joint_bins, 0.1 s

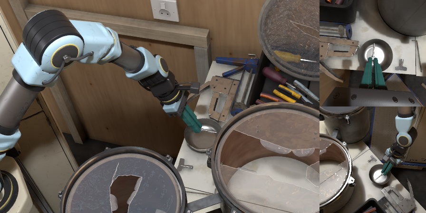R joints 1 41 11 109 115 -30 110, 734 -134 48, 30 -30 -90, -71 -71 0, 5. Torso joints 603. Camera 403 -951 1294, 17 59 -79, 89 -43 -13

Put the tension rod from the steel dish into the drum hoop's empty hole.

130 123 131 129 127 124 114 0 128
